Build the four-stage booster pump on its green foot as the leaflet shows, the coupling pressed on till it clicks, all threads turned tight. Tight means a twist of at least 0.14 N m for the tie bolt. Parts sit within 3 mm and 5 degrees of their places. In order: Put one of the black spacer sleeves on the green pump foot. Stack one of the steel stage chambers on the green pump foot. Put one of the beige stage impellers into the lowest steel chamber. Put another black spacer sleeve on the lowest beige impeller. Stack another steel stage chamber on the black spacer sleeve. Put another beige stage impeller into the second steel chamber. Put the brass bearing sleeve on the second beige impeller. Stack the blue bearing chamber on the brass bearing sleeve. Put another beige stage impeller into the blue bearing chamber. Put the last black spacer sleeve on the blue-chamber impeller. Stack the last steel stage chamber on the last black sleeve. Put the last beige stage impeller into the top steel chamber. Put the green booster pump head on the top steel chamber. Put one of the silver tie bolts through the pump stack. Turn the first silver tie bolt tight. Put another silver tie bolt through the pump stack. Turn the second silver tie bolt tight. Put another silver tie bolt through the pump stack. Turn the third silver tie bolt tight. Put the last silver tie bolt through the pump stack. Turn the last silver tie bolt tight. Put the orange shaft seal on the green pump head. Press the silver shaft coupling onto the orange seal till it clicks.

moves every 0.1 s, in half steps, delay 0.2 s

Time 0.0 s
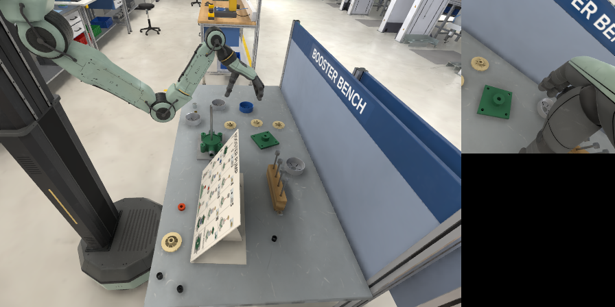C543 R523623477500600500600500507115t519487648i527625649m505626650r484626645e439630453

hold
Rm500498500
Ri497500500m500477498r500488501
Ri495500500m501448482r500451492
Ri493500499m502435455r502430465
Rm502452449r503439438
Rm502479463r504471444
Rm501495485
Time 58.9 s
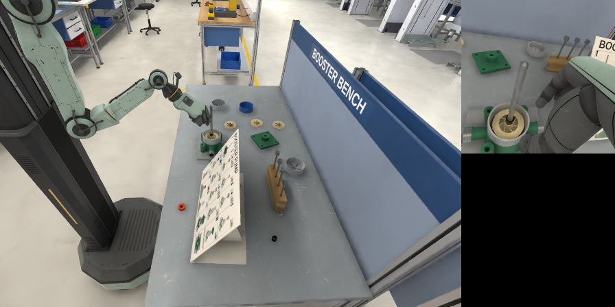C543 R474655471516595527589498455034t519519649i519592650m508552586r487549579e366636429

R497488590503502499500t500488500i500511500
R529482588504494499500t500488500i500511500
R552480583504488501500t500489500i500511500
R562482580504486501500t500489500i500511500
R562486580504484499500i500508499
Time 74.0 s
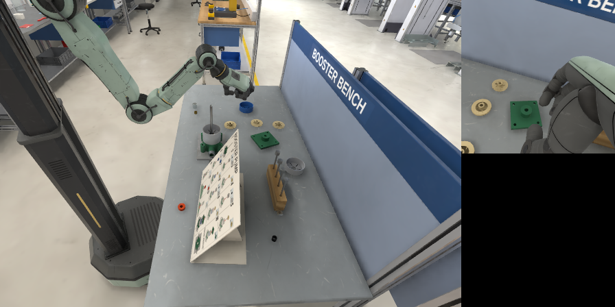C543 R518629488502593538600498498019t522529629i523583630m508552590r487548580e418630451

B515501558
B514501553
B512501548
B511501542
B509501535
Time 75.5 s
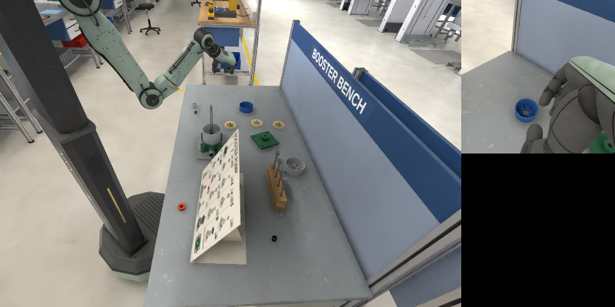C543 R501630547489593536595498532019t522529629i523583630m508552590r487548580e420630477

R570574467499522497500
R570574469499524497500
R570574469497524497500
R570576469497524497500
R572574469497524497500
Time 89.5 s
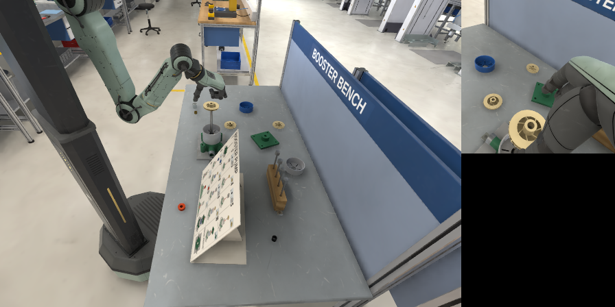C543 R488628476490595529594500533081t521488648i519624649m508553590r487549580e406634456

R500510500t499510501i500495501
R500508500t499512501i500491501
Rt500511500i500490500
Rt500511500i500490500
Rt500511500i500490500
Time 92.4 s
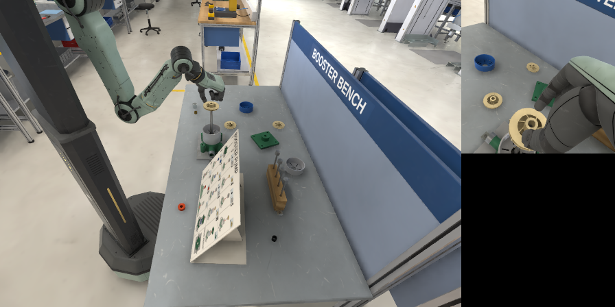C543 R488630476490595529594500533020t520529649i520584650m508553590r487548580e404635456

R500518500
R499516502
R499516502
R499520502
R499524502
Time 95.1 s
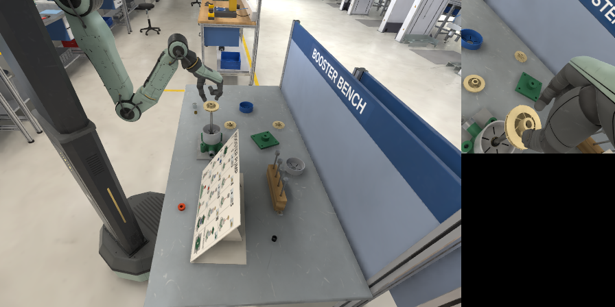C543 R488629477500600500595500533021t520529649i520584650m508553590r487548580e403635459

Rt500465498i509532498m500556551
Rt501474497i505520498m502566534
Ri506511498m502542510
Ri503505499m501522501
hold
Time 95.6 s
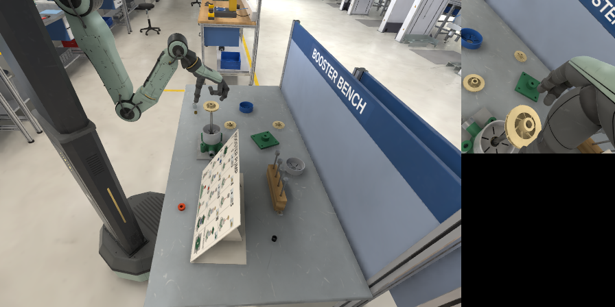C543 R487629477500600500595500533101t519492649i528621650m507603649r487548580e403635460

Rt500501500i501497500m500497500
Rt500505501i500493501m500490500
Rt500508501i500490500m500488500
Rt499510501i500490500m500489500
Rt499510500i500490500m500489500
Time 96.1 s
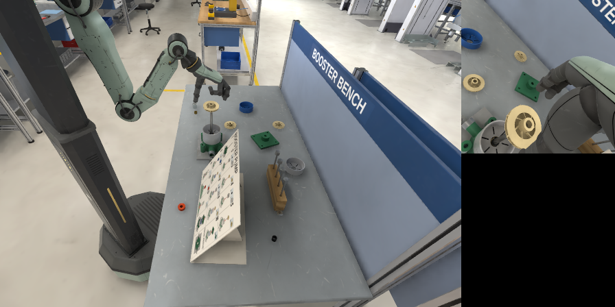C543 R487629477500600500595500533109t520490648i531620650m508617650r487548580e403635460

Rt499510500i500490500m500489500
Rt500511500i500489500m500489500
Rt500511500i500489500m500489500
Rt500511500i500489500m500489500
Rt500510500i500489500m500489500
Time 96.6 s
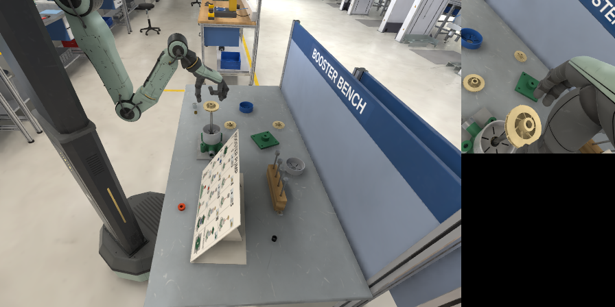C543 R487629477500600500595500533076t519507649i531603650m508600650r487548580e403635460

Rt500510500i500489500m500489500
Rt500510500i500490500m500495500
Rt500510500i500495500m500496500
Rt500502500m500498500
Rt501515497i499491498m500490497r500501497
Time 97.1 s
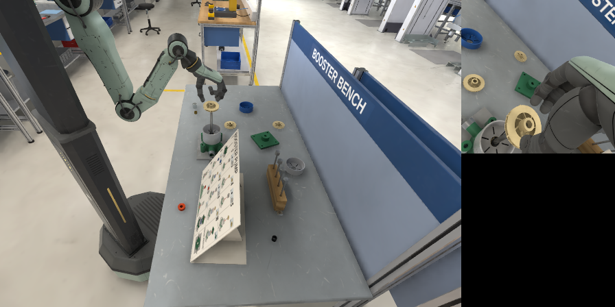C543 R487629477500600500595500533044t519522649i531586650m508585650r487548580e403635460

Rt500501500i500498500m500499500r500501500
Rt500502500m500500501
Rm500505502
hold
Ri500501500r500499500
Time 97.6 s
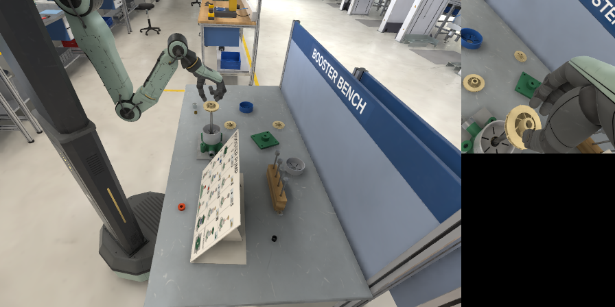C543 R487629477500600500595500533034t519529648i530583650m508582650r487549580e403635460

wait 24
R500502500
R500514500
R500522500
R500516500
R500506500
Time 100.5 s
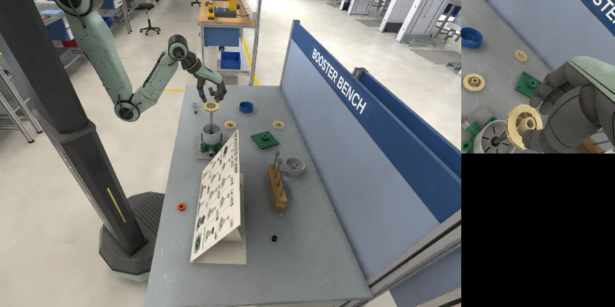C543 R488631477500600500595500533036t519529648i531584650m508584650r487548580e402635460

hold
hold
R500504500
R499510502
R497512501
R497512501
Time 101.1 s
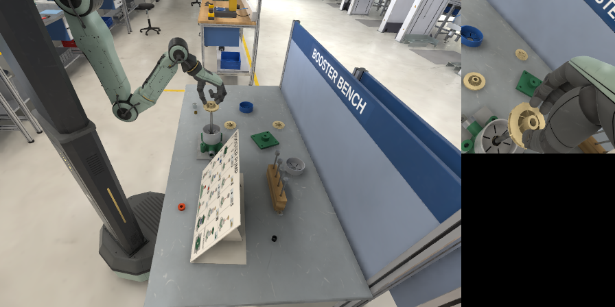C543 R488632477500600500595500533036t519529648i531584650m508584650r487548580e400635459

R500514500
R500516500
R500520500
R500524500
R500528500
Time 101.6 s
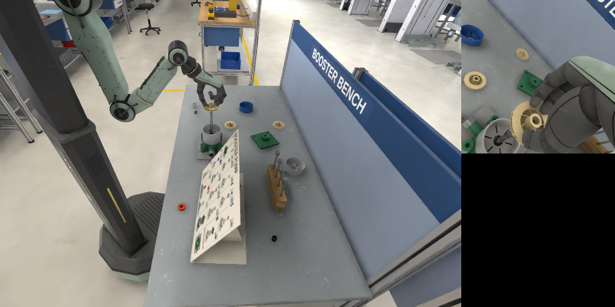C543 R487634477501600500595500533036t519529648i531584650m508584650r487548580e397635459

R500528500
hold
hold
hold
R500526500i501501501
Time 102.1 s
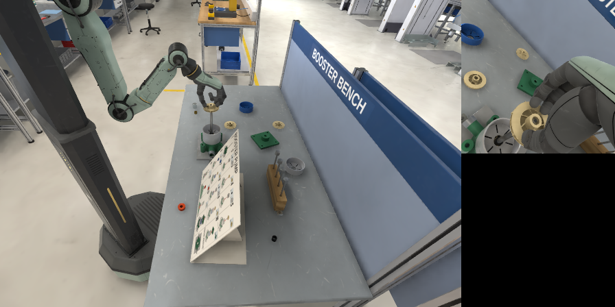C543 R488636477501600500595499533036t520528648i530583650m508583649r487548580e396636459

R501532498t499501501m500501502
R499538497m500502502
R499540497
R501542498m500502501
R501542498
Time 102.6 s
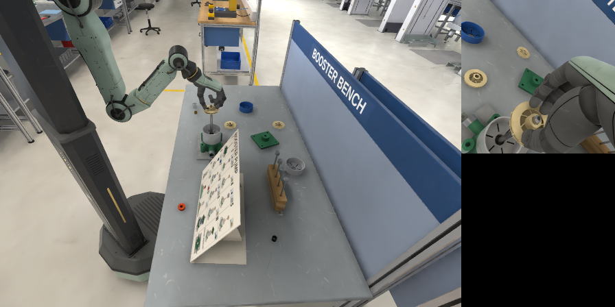C543 R488639477501600500595499533036t520529649i531583650m508583650r487548580e394636459

R501540498
R499536497t498501499i500502500
R501530498
hold
Rm500503502
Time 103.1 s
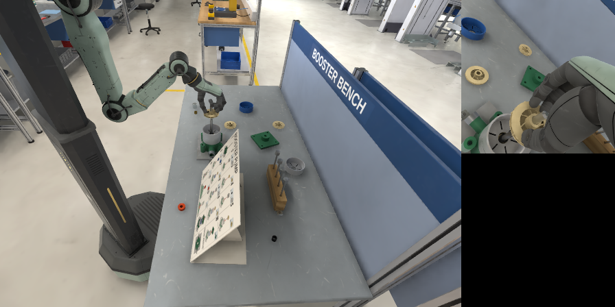C543 R488644477501600500595499533036t520529649i531583650m508583650r487548580e390636459

hold
R501518498i500502500
R501506498
R501494496503500503500
R502484494513500504500t499500500i500499500
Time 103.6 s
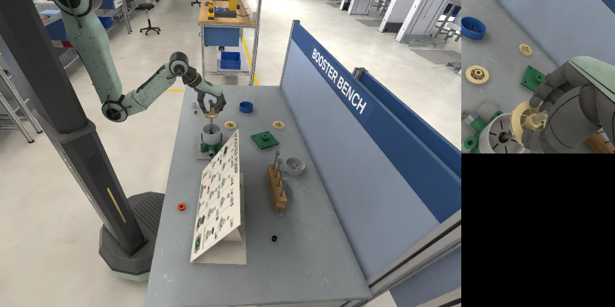C543 R487644477501600500595499533036t520529648i531584650m508584650r487548580e390636459

R503476492521500507500t501499500m500500499
R501478492527500509500m500498499
R501484492530500510500m500498499
R502488494527500509500
R502490494521500507500
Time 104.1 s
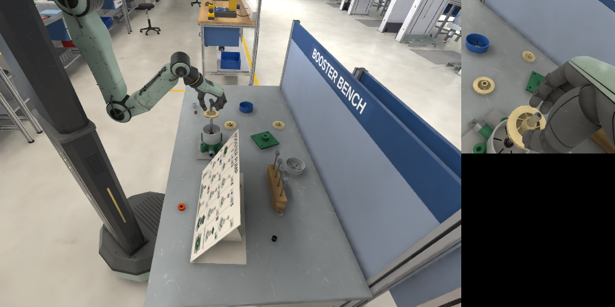C543 R488640476495598517595500533037t519529648i531584650m508585650r487548580e395636458

R501494496511500504500
R500498500504500501500
hold
hold
hold
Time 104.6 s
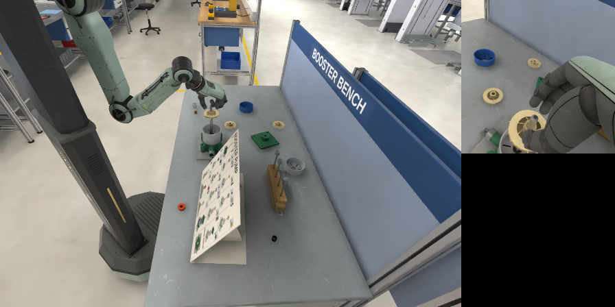C543 R488638476490595529594500533036t519528648i531584650m508584650r487548580e398635457

Rt500496501i499506501m499495497
Rt500483503i496520503m498480483
Rt500469501i494530501m499472464
Rt500465498i494533497m500477453
Rt501474497i493522496m502487461
Ri494512497m501496479
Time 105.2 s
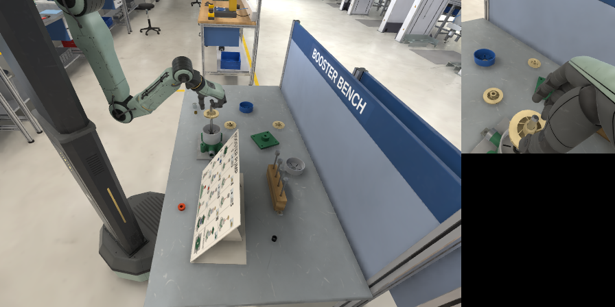C543 R488638476490595529594500533052t519513651i527603653m506564632r487548580e398635457

Rt500495499m501498492
Rm500501495
R500502500t500502500i500498500m500501496
R500508500t500505501i500496501
R499514502t500509501i500494501
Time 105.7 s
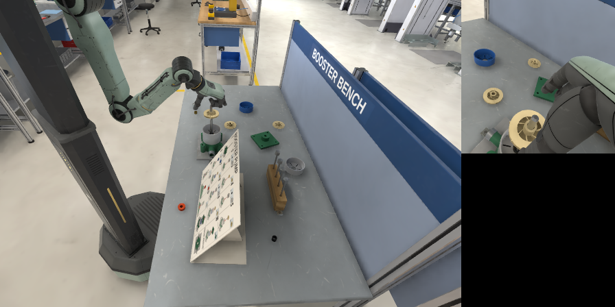C543 R488638476490595529594500533082t520487647i520624649m508552592r487548580e398635457

R499510502t500511501i500494500
R500504500t500510501i500494499
hold
Rt500504499
Rt500502498i500497499
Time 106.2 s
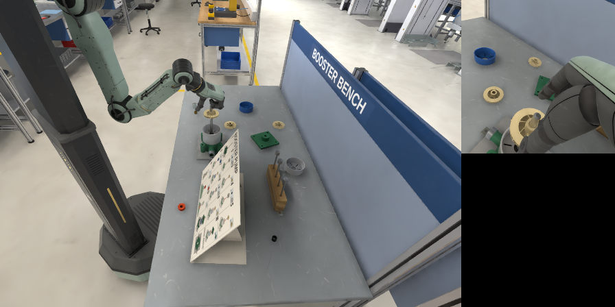C543 R488640476490595529594500533064t520498650i520611652m508553590r487548580e397636457

Rt500506499i500493500
Rt500508500i500490500
Rt500510500i500489500
Rt500511500i500489500
Rt500510500i500489500
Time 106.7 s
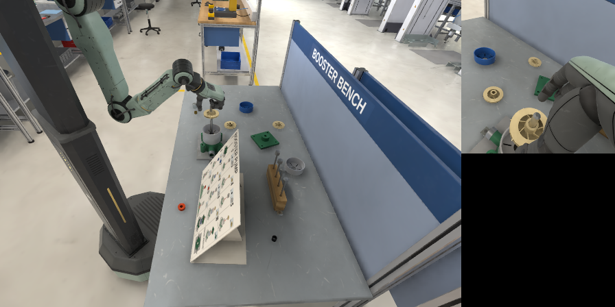C543 R488640476490595529594500533052t520507649i520603650m508553590r487548580e397636457

Rt500510500i500489500
Rt500509500i500494500
Rt500509500i500495500
Rt500509499i501488498m500500499r500500499
Rt500499500i500497500m499500500r500501500
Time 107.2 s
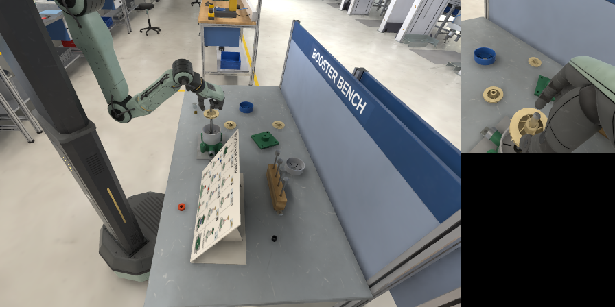C543 R488640476490595529594500533028t520522649i520587650m508553590r487548580e397636457

Rt500499500m500500501
Rt499500500m500500501r500500501
Rt500502500
hold
hold
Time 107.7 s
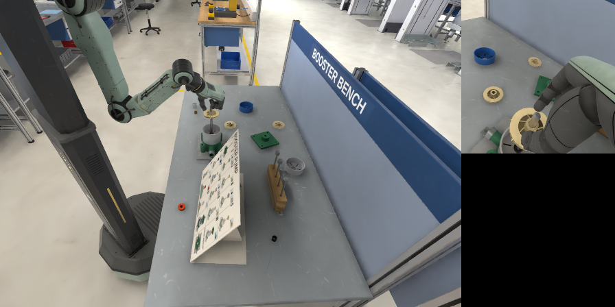C543 R488640476490595529594500533021t519527649i520583650m508553590r487549580e397636457

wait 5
R500502500
R500510500
R500520500
R500530500
R498536499
R498536499
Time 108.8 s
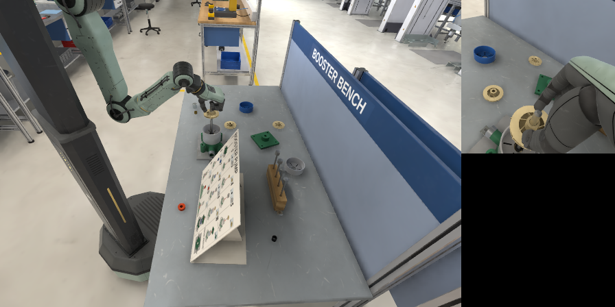C543 R488643476490595529594500533020t520528649i520583650m508553590r487548580e395636458

R497550501i499501500
R499558502t497500500i499501500
R499560502
R499560502t496501500
R497558501
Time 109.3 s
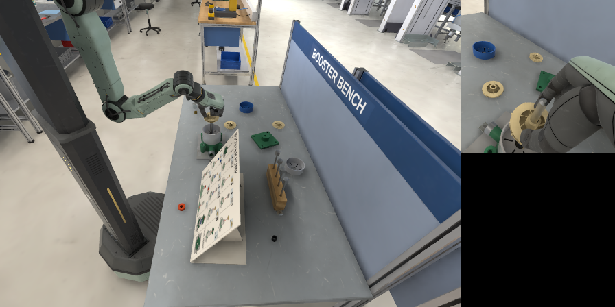C543 R488651476491595529594499533021t522528649i520583650m508553590r487548580e391636458

R497558501t495501500i498502500
R499560502t495501500
R499560502i498502500
R497558501t495501500
R497560501t495502500
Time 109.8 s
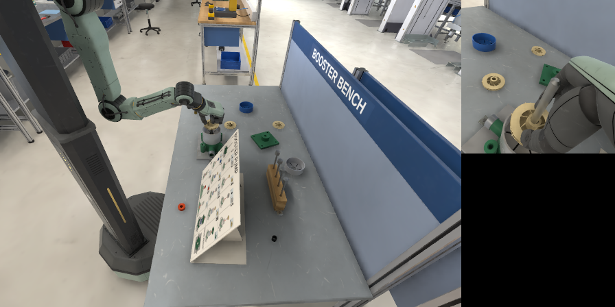C543 R488660476491595530594499533021t521528649i520583649m508553590r487548580e387636459

R497560501t495502500
R498556499t498504499i500499500m500500499r500500499
R500552500t500508498i501495499m500500497r500500497
R500548500t500510498i501492499m500499496r500500496
R497542501t500510498i501492499m500500496
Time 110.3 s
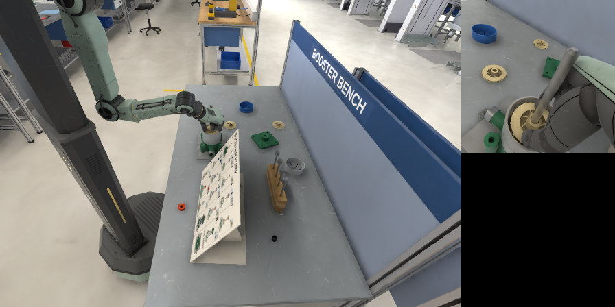C543 R488670476491595530594499533021t520528649i520583649m508553590r487548580e384636460

R495536503t499508499i500494500m500500496r500500496
Rt498505499i500497500m500500496
Rt497502500i499499500m500500496r500500497
Rt497500500i499500500m500500496r500501497
R494532504t497499501i499501501
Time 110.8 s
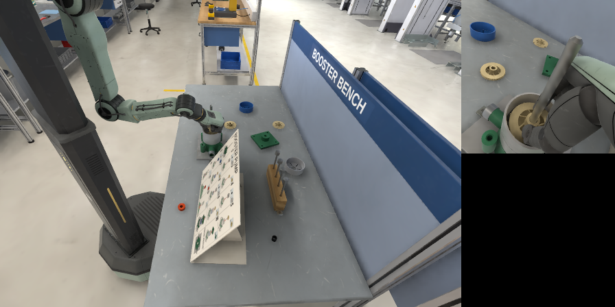C543 R488672476492595530594498533012t523534647i521578649m508552583r487548574e384636460

R496520505t497498501i499503501m500500501r499500500
R497504503t497495501i499505501r500499505
R497482501t497493501i499507501m500500509r500499507
R501456492t498496501i499503501m500500508r500500507
R513444462m500500503
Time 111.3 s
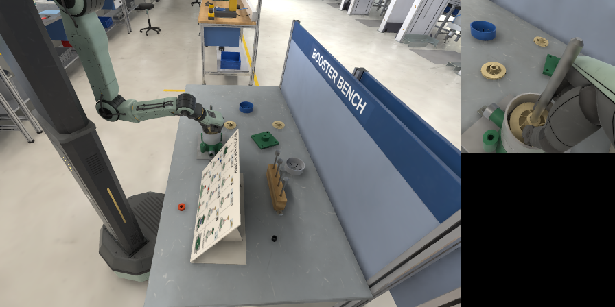C543 R488672476491595529595499533012t521534648i521579649m508552581r486549573e384636460

R528446442m500501502
R553452467500498500500
R573458508499496502500
R577462541499494502500
R573466560500494500500
